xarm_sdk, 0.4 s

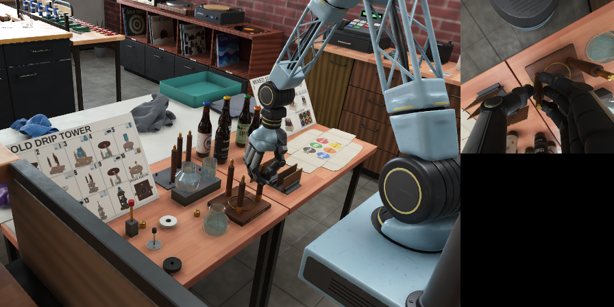R 552 -135 124, 0 1 -100, 45 89 1, 15, tips 0 -18 175, 30 11 175, 0 20 178, -30 8 175. Base. Camera -95 791 772, 58 -67 -46, -72 -69 10
arm.set_servo_cartesian([551.7, -134.9, 123.8, 179.6, 0.1, 153.0])
arm.set_gripper_position(84)
arm.move_thumb(0.0, -18.0, 175.2)
arm.move_index(30.3, 10.5, 175.5)
arm.move_middle(0.0, 20.4, 178.4)
arm.move_ring(-30.3, 8.3, 175.3)
base.move(0.0, 0.0, 0.0)

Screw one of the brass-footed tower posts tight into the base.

arm.set_servo_cartesian([553.6, -133.6, 123.7, 180.0, 0.1, 100.1])
arm.set_gripper_position(2)
arm.move_thumb(0.0, -12.0, 173.3)
arm.move_index(30.3, 13.5, 176.5)
arm.move_middle(0.0, 11.3, 176.4)
arm.move_ring(-30.3, 11.3, 176.3)
base.move(-0.1, 0.0, 0.0)
